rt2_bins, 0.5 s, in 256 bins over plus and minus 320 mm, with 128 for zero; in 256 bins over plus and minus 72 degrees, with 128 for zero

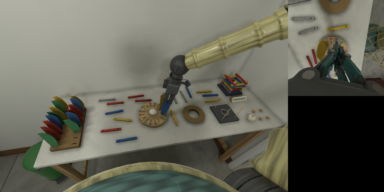R 565 -279 178, 4 8 -100, -88 47 0, 2. Base. Camera 127 -22 729, 66 -18 -73, -26 -97 0

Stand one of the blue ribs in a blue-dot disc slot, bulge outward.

0 128 128 122 128 128 128 255 128 128 128
